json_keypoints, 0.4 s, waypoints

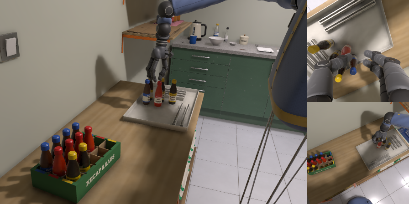R 695 -513 196, 4 8 -100, 45 89 8, 31, tips 0 -27 177, 15 26 178, -15 26 178. Base. Camera 288 879 663, 26 -88 -39, -95 -31 7
{"arm": {"points": [690.6, -522.7, 315.2, 683.5, -536.1, 193.5, 706.4, -490.9, 197.8], "thumb": [0.0, -27.3, 176.5], "index": [15.2, 26.1, 178.1], "middle": [-15.2, 25.8, 177.7]}, "base": [0.0, 0.0, 0.000]}

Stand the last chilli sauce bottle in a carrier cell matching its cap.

{"arm": {"points": [683.7, -576.8, 313.2, 676.0, -589.7, 191.5, 700.4, -545.4, 195.8], "thumb": [0.0, -27.6, 176.6], "index": [15.2, 26.2, 178.0], "middle": [-15.2, 26.0, 177.7]}}
